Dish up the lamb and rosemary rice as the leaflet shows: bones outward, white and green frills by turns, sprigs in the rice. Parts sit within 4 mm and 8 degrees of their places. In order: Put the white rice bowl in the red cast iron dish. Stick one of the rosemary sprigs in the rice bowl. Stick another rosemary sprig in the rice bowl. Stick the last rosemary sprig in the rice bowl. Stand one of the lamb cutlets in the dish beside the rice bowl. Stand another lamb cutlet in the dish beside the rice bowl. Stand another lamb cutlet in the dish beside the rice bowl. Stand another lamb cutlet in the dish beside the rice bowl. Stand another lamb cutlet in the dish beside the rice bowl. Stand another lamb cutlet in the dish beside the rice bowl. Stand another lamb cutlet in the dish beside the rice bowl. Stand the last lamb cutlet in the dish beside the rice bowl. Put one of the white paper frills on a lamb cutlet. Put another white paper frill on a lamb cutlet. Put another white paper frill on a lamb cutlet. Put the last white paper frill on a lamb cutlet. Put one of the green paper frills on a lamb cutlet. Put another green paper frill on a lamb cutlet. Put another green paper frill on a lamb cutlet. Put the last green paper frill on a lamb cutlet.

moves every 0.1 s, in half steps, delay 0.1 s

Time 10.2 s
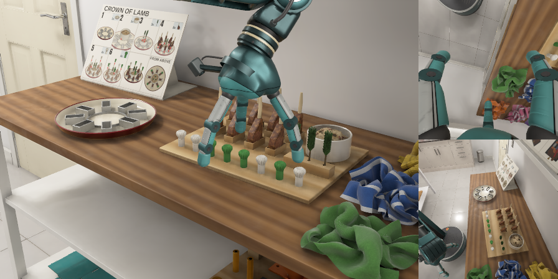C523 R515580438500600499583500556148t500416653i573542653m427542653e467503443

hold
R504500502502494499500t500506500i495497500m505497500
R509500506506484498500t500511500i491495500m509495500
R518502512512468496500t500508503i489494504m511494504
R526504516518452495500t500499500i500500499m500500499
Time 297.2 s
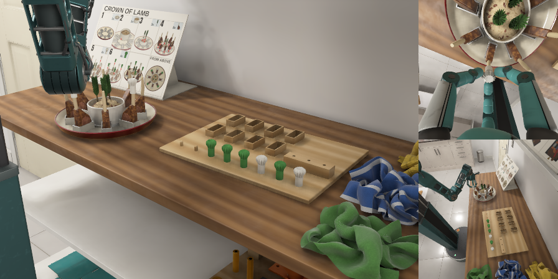C523 R406597582501600499570498428027t500479652i520511652m481511652e422570512

Rt500498500
Rm499500500
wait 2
R500482500t500496500i504502500m496502500
R504462499
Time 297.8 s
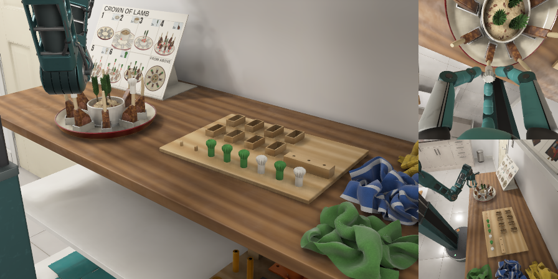C523 R406597582501600499570498428031t500476652i521512652m479512652e422570512

R521448492499504503500
R541448484495510504500
R573458472491520505500
R601474463490526506500
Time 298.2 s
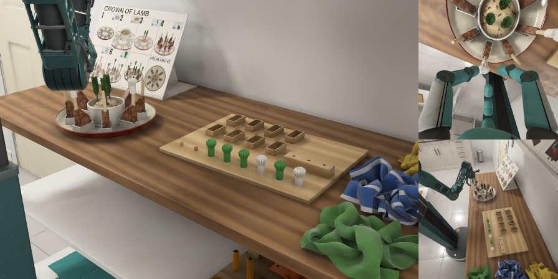C523 R410588580499600498567499426039t500472652i524514652m476514652e424569515

R622492451488530507500
R629504446488534507500
R632514442489536504500
R628520444493536503500
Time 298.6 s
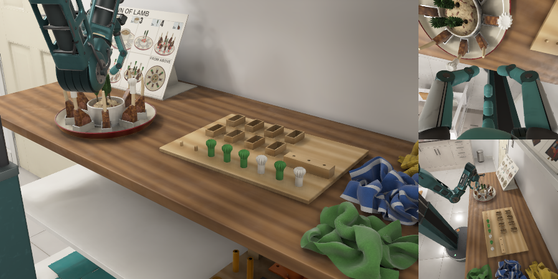C523 R433585571493599491551496414040t500472652i525514652m476514652e433570512

R628522442494534500500
R628522438496532500500
R627524436495528498500
R627524434497526497500
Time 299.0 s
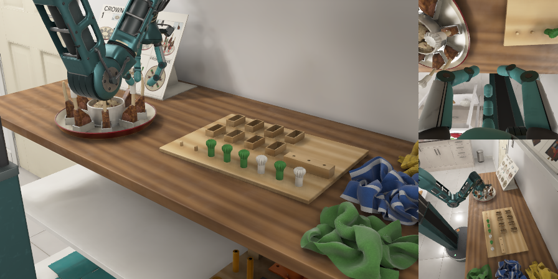C523 R459589559488599490529493404040t500472652i525514652m476514652e441571505

R624524433498520494500
R625522430500514494500
R622522427500508494500
R621524425502504493500
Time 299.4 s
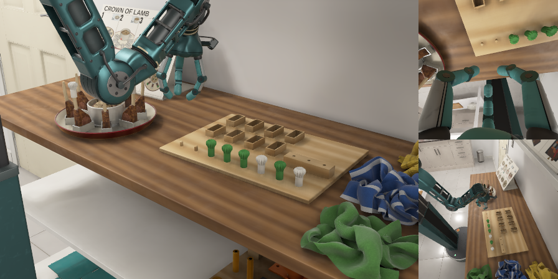C523 R485594545488599490514492401040t500472652i525514652m476514652e449570499

R620526422503496490500
R617528420505490490500
R613536420509486490500
R608544424511486489500
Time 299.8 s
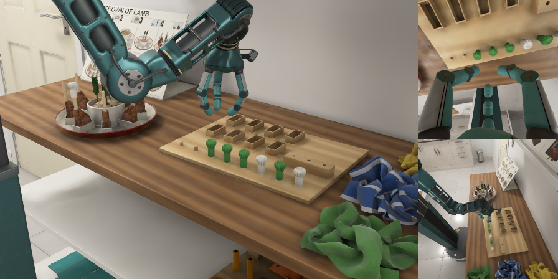C523 R509599529493599492514493401040t500472652i525514652m476514652e459567494

R591554435509486490500
R567562451507488491500
R538560470506492493500
R516550487
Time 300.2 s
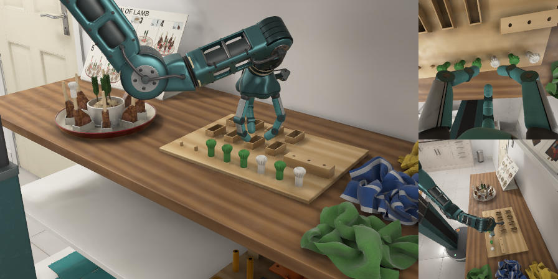C523 R528610516498600499523499403040t500472652i525514652m476514652e468564488

R504528499
hold
hold
hold
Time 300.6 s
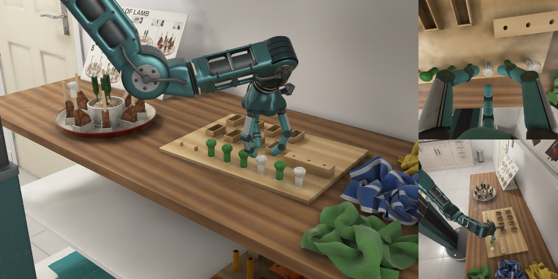C523 R530616514500600500525500403040t500472652i525514652m476514652e469563487

R500512500t500503500i498499500m502499500
R500524500t500505500i496498500m504498500
R500528500t500505500
R500524500t500505500i496498500m504498500
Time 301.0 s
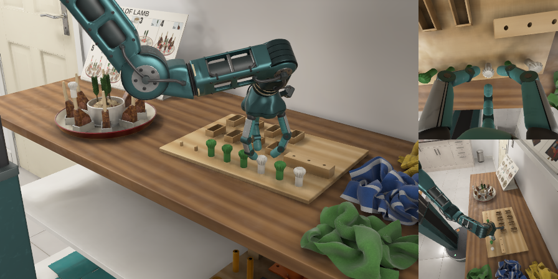C523 R530619514500600500525500403036t500474652i523513652m477513652e469563487

R500514500499502498500t500505500i496498500m504498500
Rt500505500i496498500m504498500
R500500500t500505500i496498500m504498500
Rt500505500i496498500m504498500
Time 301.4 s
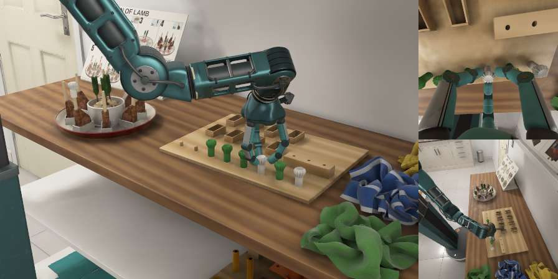C523 R530622514501600500524500403025t500481652i519511652m481511652e468564487

Rt500501500i499500500m501500500
Rt500503498i496497498m504498498
Rt500506496i491495495m508495495
Rt500509495i489494494m511494494
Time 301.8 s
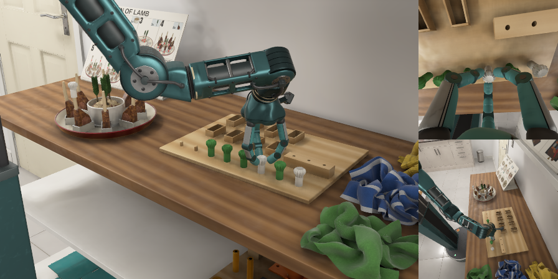C523 R530622514501600500524500403021t500483652i517510653m483510652e468564487

R500498500t500508496
R500482500
R499464503
R495446508500498500500
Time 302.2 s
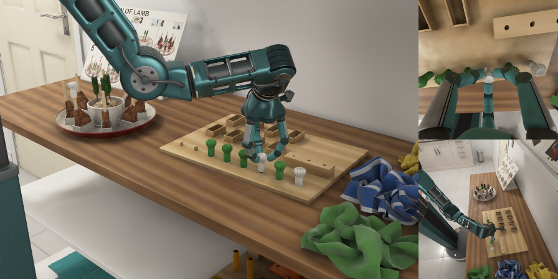C523 R530620514501600500524500403020t500484652i516509652m484509652e468564487

R485436523499496503500
R470430550499494503500
R454430576497492503500
R441438596497490503500
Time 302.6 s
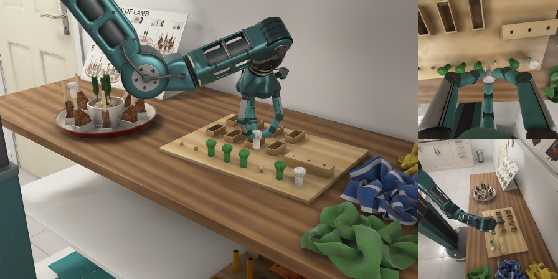C523 R526606521500600499527499404019t500484652i516509652m484509652e468564489

R433446605498488505500
R427454610500486504500
R425460611499486503500
R423464611499488503500
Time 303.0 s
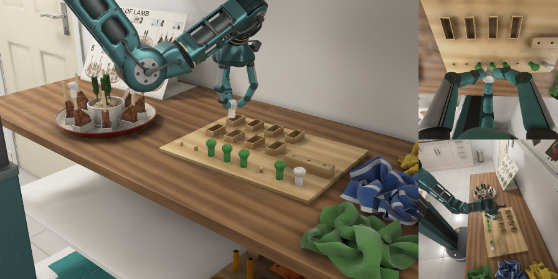C523 R512596542498600497535498406019t500484652i516509652m484509652e465564499

R421466612501490502500
R418468611501490502500
R418470609501492502500
R417470607
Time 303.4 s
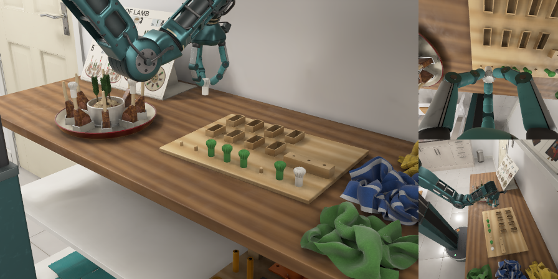C523 R495589565498600496542498409019t500484652i516509652m484509652e461562511

R414470606500498500500
R413472607500500500500
R410474606500504500500
R409476604502508499500
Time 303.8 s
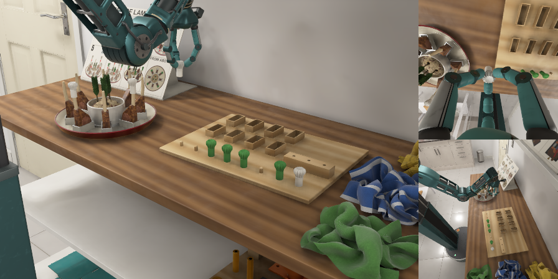C523 R478583587498600496543497410019t500484652i516509652m484509652e455558524

R407478604502510499500
R407482603504512499500
R406486601504514499500
R407496598504516499500
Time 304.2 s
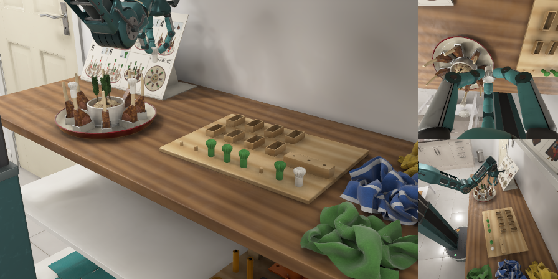C523 R459579608498600496536497407019t500484652i516509652m484509652e447551537

R411506592505516496500
R426524576505514496500
R446538553506510498500
R470546529504506499500
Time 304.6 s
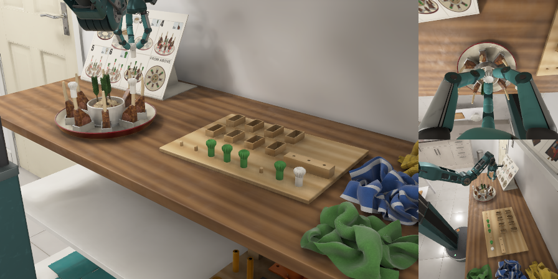C523 R442581626500600498526498404019t500484652i516509652m484509652e437544547

R488542513
R501528504502502499500
R502512499
hold
